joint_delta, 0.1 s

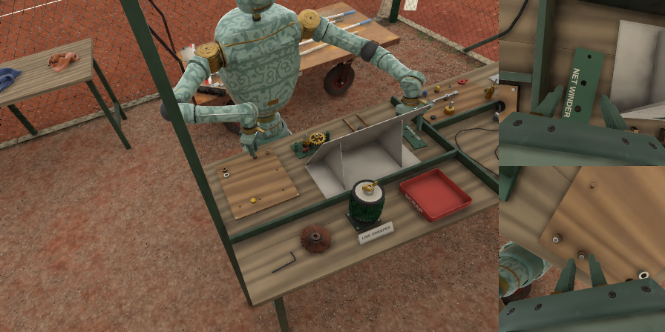R joints 88 53 -96 122 -132 98 -6, 402 -215 47, 1 0 -100, 73 -69 0, 24. L joints 60 47 -46 67 -144 89 -27, 612 428 20, 30 -6 -95, -17 -99 1, 68. Torso joints 320. Base. Camera 1354 -483 1025, -66 16 -73, 39 91 -15

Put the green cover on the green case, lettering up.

R500500500500500500500500 L504496499494499499499500 B500500500
